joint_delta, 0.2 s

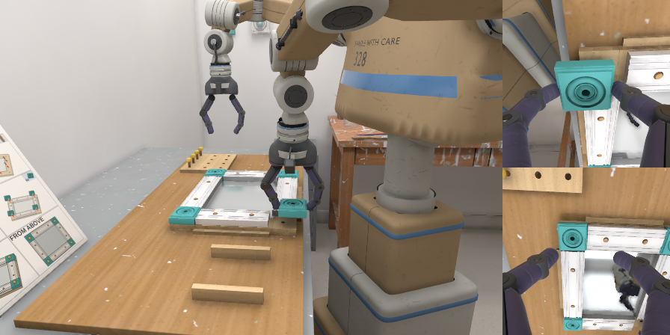R joints 117 51 -120 114 -75 11 -7, 356 -351 171, 0 1 -100, -92 39 0, 58, tips 0 -38 146, 0 37 146. L joints 94 -3 -110 101 -60 1 -11, 286 8 76, -6 -14 -99, 92 -40 0, 51, tips 0 34 146, 0 -34 146. Torso joints 531. Base. Camera 540 641 374, -24 -92 -30, -96 27 -3

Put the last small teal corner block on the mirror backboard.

R500501500500500500500499t500500500i500501500 L495498498496503497497485t500486497i500521495
